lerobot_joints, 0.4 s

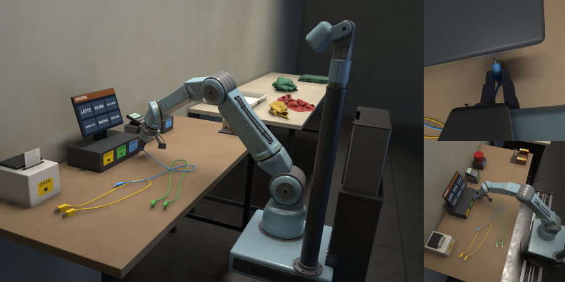R joints -5 37 -19 87 18 39 -39, 701 -74 47, 45 0 -90, 0 -100 0, 11. Torso joints 343. Base. Camera -123 1208 583, 35 -89 -31, -92 -38 6
{"j1.pos": -4.6, "j2.pos": 36.8, "j3.pos": -19.4, "j4.pos": 87.2, "j5.pos": 18.3, "j6.pos": 39.4, "j7.pos": -39.2, "grip.pos": 16, "t1.pos": 343.2, "forward.pos": 0.0, "left.pos": 0.0, "turn_left.pos": 0.0}

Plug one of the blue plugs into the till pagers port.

{"j1.pos": -4.5, "j2.pos": 39.0, "j3.pos": -19.6, "j4.pos": 83.2, "j5.pos": 17.5, "j6.pos": 41.6, "j7.pos": -38.7, "grip.pos": 0, "t1.pos": 343.2, "forward.pos": 0.0, "left.pos": 0.0, "turn_left.pos": 0.0}
